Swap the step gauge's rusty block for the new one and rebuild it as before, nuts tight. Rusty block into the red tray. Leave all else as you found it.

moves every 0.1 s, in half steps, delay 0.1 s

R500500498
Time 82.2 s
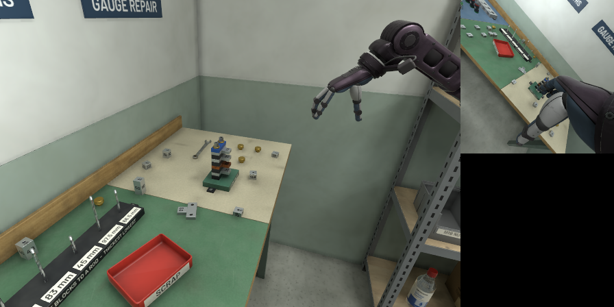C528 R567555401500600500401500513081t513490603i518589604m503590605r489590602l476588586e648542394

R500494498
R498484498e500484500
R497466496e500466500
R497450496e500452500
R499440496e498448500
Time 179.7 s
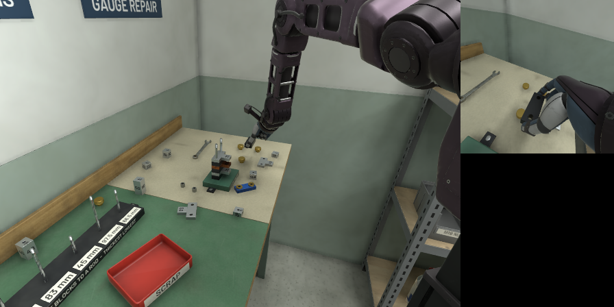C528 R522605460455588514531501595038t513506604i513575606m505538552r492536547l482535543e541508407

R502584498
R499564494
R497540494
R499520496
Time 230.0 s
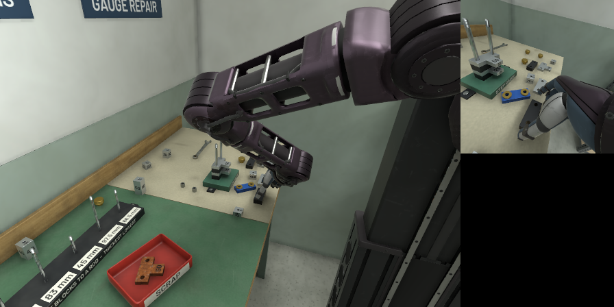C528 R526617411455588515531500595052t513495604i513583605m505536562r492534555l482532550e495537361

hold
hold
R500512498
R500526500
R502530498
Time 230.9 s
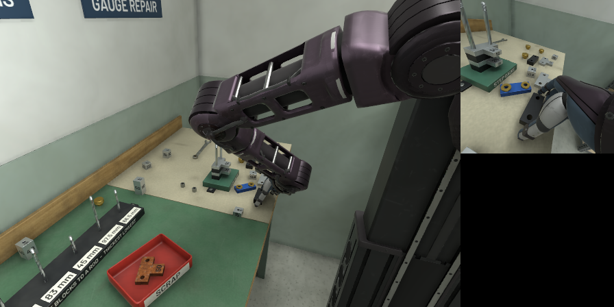C528 R526622411456588514531500595046t513500605i513580606m505536562r492534555l482532550e497541361

Rt500505500i500496500
hold
Rt500505500i500496500
Rt500504500i500497500
Rt500505500i500496500
hold
Rt500504500i500496500
Rt500499500i500496500
Rt500505500
R502500498t500511500i500491500m500500498r500500498l500501498
R502498498t501517500i501486500m500500497l501500498
R502484498r500500498
R502466498t500517499i501484499m500500497r500500498l501500498
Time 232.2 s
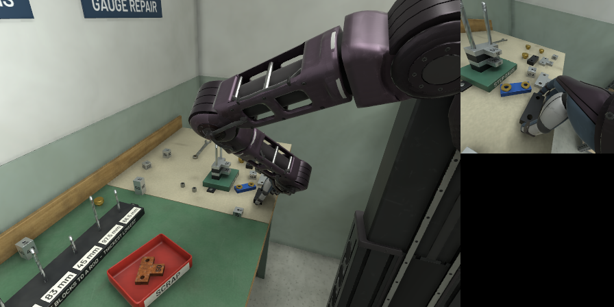C528 R526622411456588514531500595038t513505605i513574605m505537560r492534554l482533548e497541361

R502434500t501516499m500500497r500500498
R500408498t501515499r500500498l500500498
R498386500m500500497r500500498l500500498
R494382501
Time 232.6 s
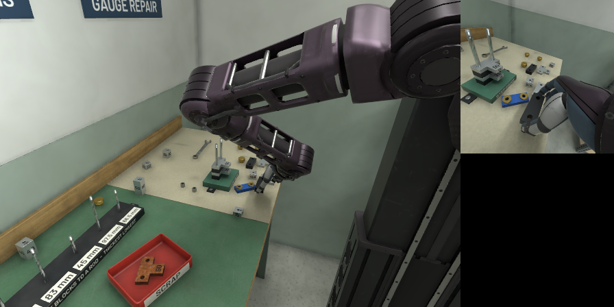C528 R526606411456588514531500595038t513505605i513574605m505537556r492534551l482533546e491531361

R484380511t501516499m500500498r500500498l500501498
R469388521m500500498r500500498
R448410539
R428438552
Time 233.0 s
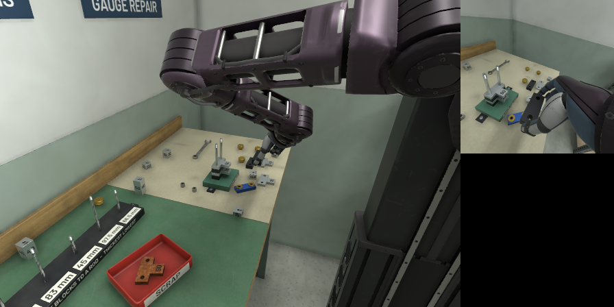C528 R521586415456588514531500595038t512505605i513574605m505537554r492534549l482534544e486517357

R411466563m500501499r500501499l500501499
R405486566
R405498566
R415502561
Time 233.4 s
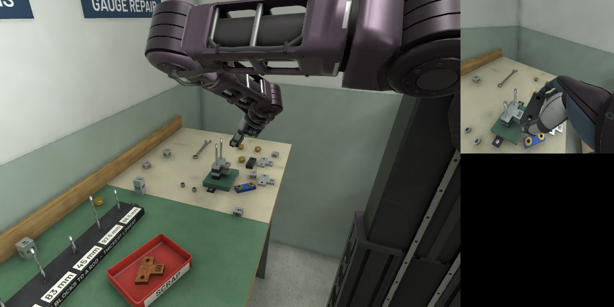C528 R503582428456588514531500595038t512505605i513574605m505538553r492535548l482535543e483511353

R438510545r500501499
R464516526500502502500
R485514509
hold
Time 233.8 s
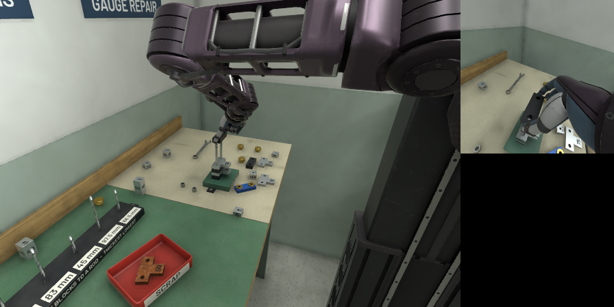C528 R494585435455588514531501595038t512505605i513574605m505538553r492536547l482535543e484512354

hold
R501498496
hold
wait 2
R502498498500498500500
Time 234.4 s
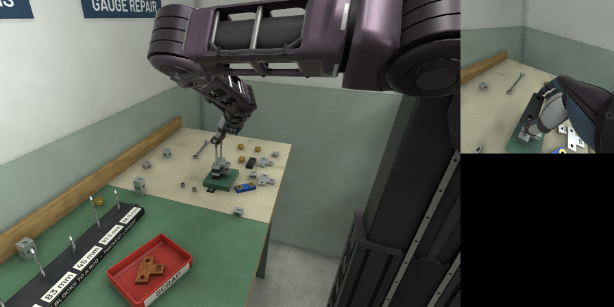C528 R494585435455588514531500595038t512505605i513574605m505538553r492536547l482535543e484512354

R504500497
R504504497
R502506498
R501506496
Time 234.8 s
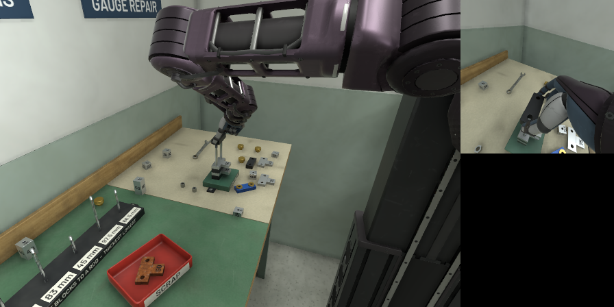C528 R494586435455588514531501595038t512505605i513574605m505538553r492536547l482535543e484513355

R501506496
R503508495
R502510498
R502508498
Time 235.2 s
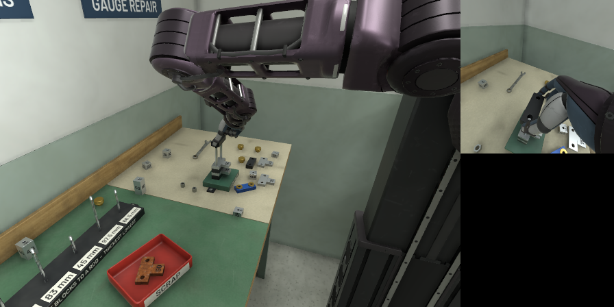C528 R494588434455588514531500595038t512505605i513574605m505538553r492536547l482535543e485514355

hold
hold
hold
R502514498
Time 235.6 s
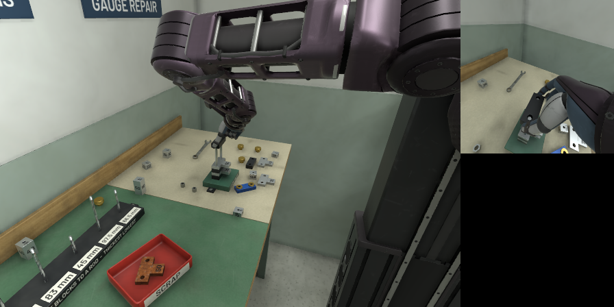C528 R494589435455588514531501595038t512505605i513574605m505538553r492536547l482535543e485514355

R502534498
R502548498
R502550498
R501550496
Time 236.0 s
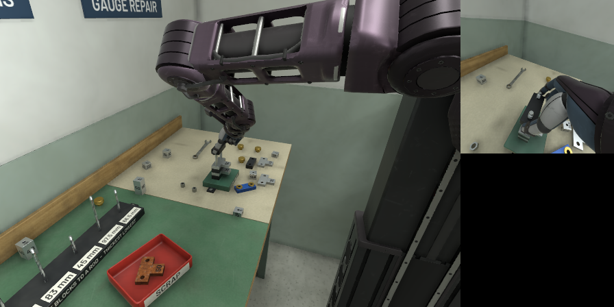C528 R494595435455588514531501595039t512504605i512574605m505538553r492536547l482535543e486517357

R501548496
R502538498
R502522498
R502510498
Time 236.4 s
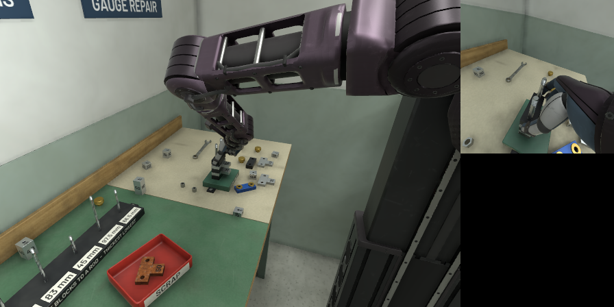C528 R494604435455588514531501595039t512504605i512574605m505538553r492536547l482535543e488523359

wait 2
Rt501513500i501489500
Rt500504500i500496500
Rt500499500i500501500
Rt500497500i500503500
Rt500495500i500505500
Rt500491500i500509500m500499504r500500501l500500502
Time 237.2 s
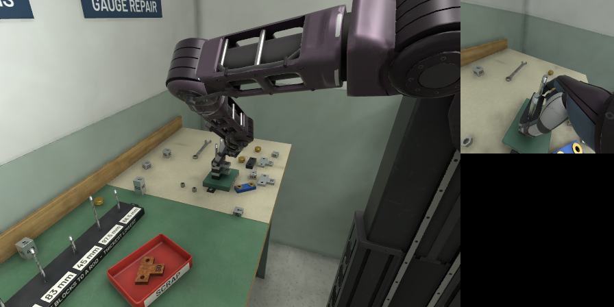C528 R494605435455588514531501595042t513502605i513576605m505538553r492536547l482535543e488524360

Rt500494500i500507500m500499506r500499505l500499503
Ri500503500m500499506r500500504l500498505
R502494498m500500505r500499503
R503478495m500500504r500500502l500500502
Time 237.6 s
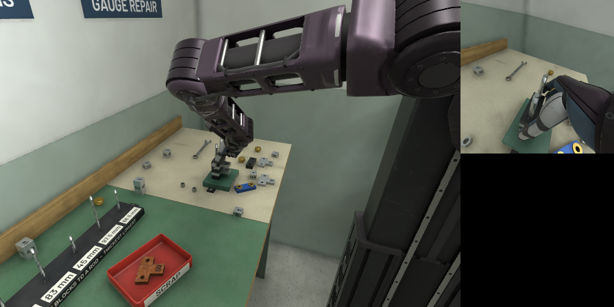C528 R494605435455588514531501595052t513495605i513584605m505536559r492535551l482533547e488524360

R511462494l500500501
R535460488r500500502l501500501
R566472481l501500502
R592498481r499500502
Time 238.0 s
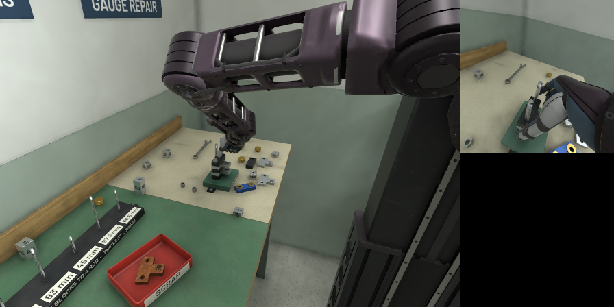C528 R498599433455588514531500595052t513495605i513583605m505536562r492535553l482533549e487521359

R608520488l500500501
R613538500
R610546504502500500500r500499501
R602556505
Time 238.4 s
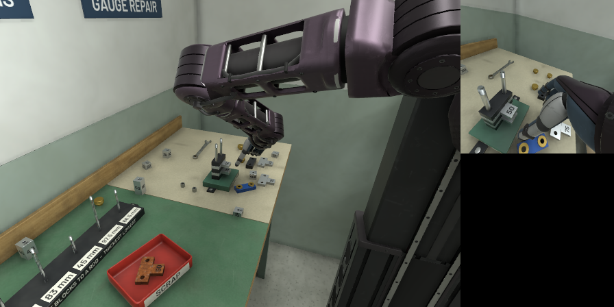C528 R517603432455588514530501595052t513495605i513583605m505536562r491535555l482533550e494531365

R590562503
R563560502
R534550498
R512530496
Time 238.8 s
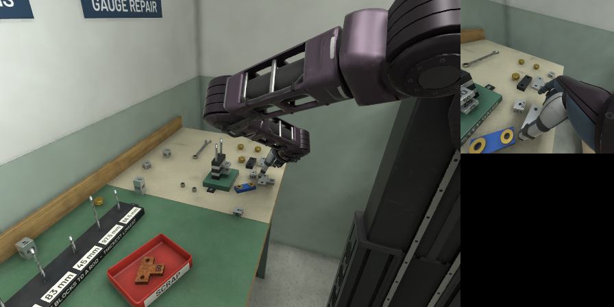C528 R532614433455588514530500595052t513495605i513583605m505536562r491534555l482533550e504542369

hold
hold
hold
R502512500
